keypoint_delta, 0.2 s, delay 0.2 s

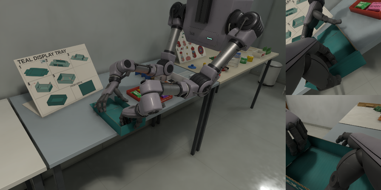R -105 572 875, 37 83 -42, -67 -7 -73, 96, tips 16 -36 108, 28 123 111, 5 128 110, -18 126 109, -45 125 81. L -13 586 756, -7 99 8, 65 11 -75, 24, tips 15 -29 124, 22 -67 125, 5 -69 125, -12 -66 121, -32 -65 109. Base. Camera 1378, 3 49 87, 100 -6 0

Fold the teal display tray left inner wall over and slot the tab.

R501502501501500498500500498t500504503i500500500m500498501r500499501l500500500 L495506508512497486521507475t500496500i500504500m500502500r500500500l500502500 B500500500
